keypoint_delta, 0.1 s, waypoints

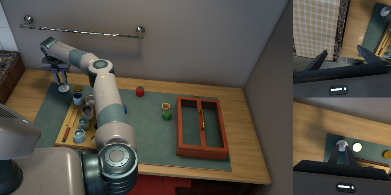R -385 950 969, 1 99 13, 100 -1 1, 26. L -679 735 720, 0 100 0, 96 0 27, 128. Base. Camera 1015, 6 73 68, 100 -8 0

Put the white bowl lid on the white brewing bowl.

R500509499494500502503500502 L501500500499500500499500500 B500500500
